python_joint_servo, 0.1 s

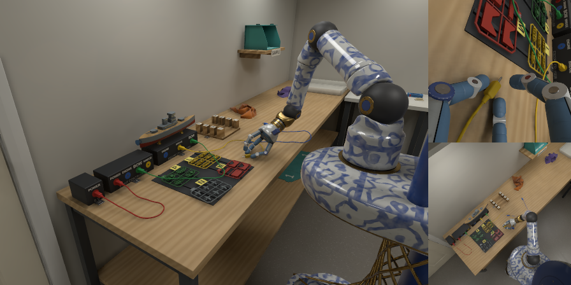R joints 42 56 2 109 -111 -58 79, 484 -94 25, 42 71 -57, 90 -21 39, 30, tips 0 -23 147, 20 12 147, -20 11 147. Torso joints 576. Base. Camera 49 826 514, 51 -76 -41, -83 -55 0
arm.servo_j([0.733, 0.986, 0.034, 1.896, -1.930, -1.004, 1.380])
arm.gripper.move(0.030)
arm.move_thumb(0.000, -0.023, 0.147)
arm.move_index(0.020, 0.012, 0.147)
arm.move_middle(-0.020, 0.011, 0.147)
torso.move(0.576)
base.move(0.000, 0.000, 0.000)

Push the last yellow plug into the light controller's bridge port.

arm.servo_j([0.733, 0.994, 0.034, 1.892, -1.928, -1.002, 1.376])
arm.move_index(0.020, 0.011, 0.147)
arm.move_middle(-0.020, 0.011, 0.146)
